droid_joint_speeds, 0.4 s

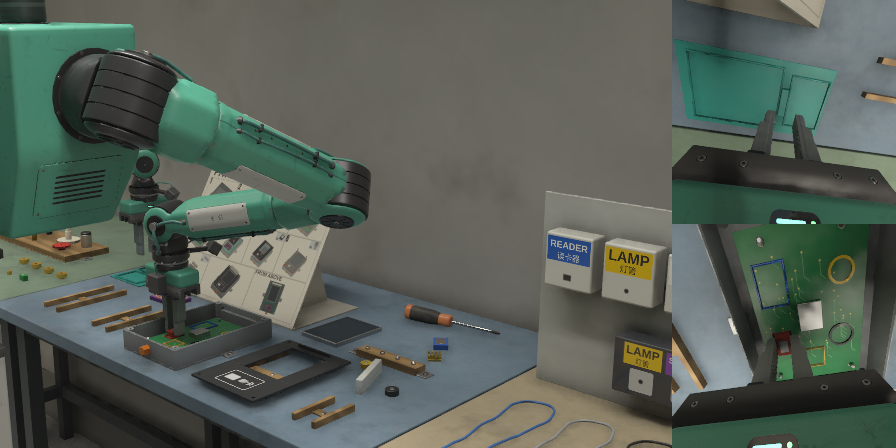R joints 65 10 -110 110 -124 78 -72, 340 46 32, 2 0 -100, -1 -100 0, 17. L joints 63 63 -87 90 77 -69 -62, 561 456 67, 0 1 -100, -100 0 1, 23. Torso joints 784. Base. Camera -654 -1344 638, 70 68 -23, 70 -72 0

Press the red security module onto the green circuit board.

[0.03, 0.01, 0.02, 0.05, 0.03, 0.03, 0.02, 1.00, 0.00, 0.00, 0.00, 0.01, 0.00, 0.00, 0.01, 0.79, 0.001, 0.000, 0.000, 0.000]
